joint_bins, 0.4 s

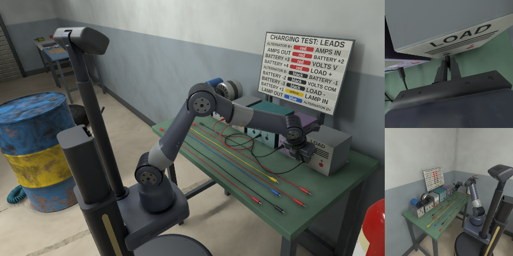R joints 36 44 64 21 50 -47, 603 -321 50, 49 -1 -87, 0 -100 1, 11. Torso joints 398. Base. Camera -215 -816 723, 45 75 -48, 82 -56 -10

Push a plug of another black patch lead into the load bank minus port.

127 130 125 127 129 129 0 128 128 128 128
